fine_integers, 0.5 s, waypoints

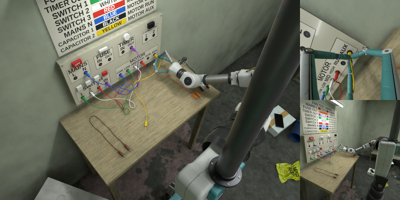R 733 -431 107, 100 -1 -4, -4 0 -100, 5, tips 0 -6 166, 8 5 167, -10 6 167. Base. Camera -17 295 1036, 44 -41 -80, -66 -75 1
73342,-43090,10659,-12330,12425,-11927,520,0,-584,16602,830,541,16700,-980,552,16659,0,0,0

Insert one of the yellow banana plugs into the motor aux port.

74572,-43011,10798,-12302,12416,-11948,1966,0,1089,15385,-1578,-931,15027,1488,-813,15084,6,-1,3
